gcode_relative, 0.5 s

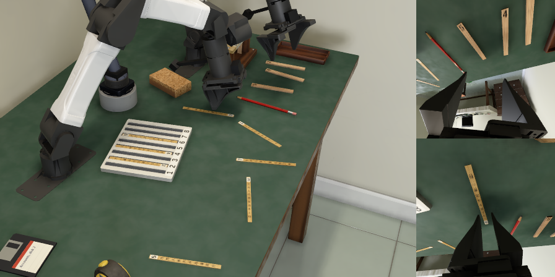R 245 96 828, 25 8 -96, -27 96 1, 24. L 336 303 912, 42 -4 -91, 40 91 14, 75. Camera 837 -940 1626, -40 68 -61, 86 51 1

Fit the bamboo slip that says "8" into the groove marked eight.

T1 G91 G1 X12.2 Y-1.5 Z-14.3 A0.1 B-0.1 C-0.5 S23.9
